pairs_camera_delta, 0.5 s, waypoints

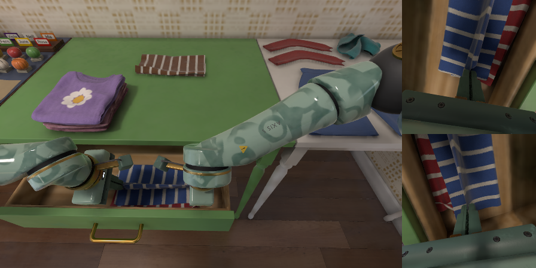R -8 136 489, -9 43 90, 0 -90 43, 2. L -221 134 492, 9 42 90, 2 91 -42, 2. Base. Head 0 50. Camera 1199, 0 -64 -77

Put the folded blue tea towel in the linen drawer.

R: position x=+1 y=+5 z=+2 rotation rx=+0.5 ry=+0.2 rz=-0.1 grip=-1 | L: position x=+0 y=+5 z=+1 rotation rx=+0.5 ry=-0.3 rz=+0.1 grip=-1 | base forward=+0 left=+0 turn_left=+0.0
